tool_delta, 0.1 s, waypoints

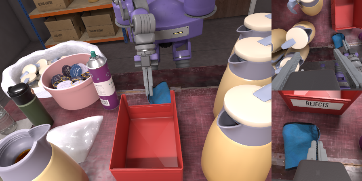R -30 488 523, -4 87 -50, -100 0 8, 2. L 160 134 422, 0 100 0, -100 0 9, 80. Camera 518, -11 66 74, 99 16 0

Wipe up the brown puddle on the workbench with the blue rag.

R513470473499500501498 L500500500
